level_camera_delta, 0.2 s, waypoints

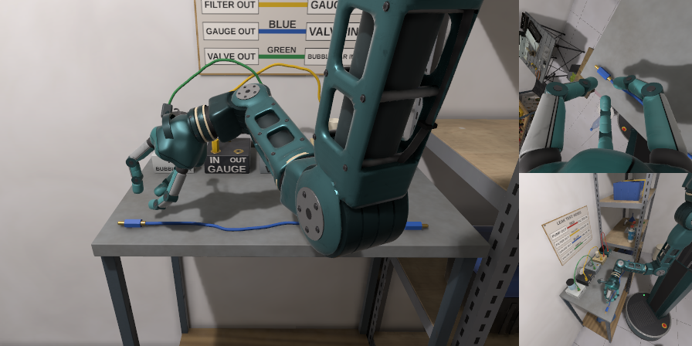R -193 312 547, -54 84 3, 84 54 6, 29, tips 0 -23 152, 19 11 152, -20 11 153. Base. Camera 384, 0 45 90, 100 0 0

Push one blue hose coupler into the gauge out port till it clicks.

R495508496493505504501t500500500i500500500m500500499 B500500500
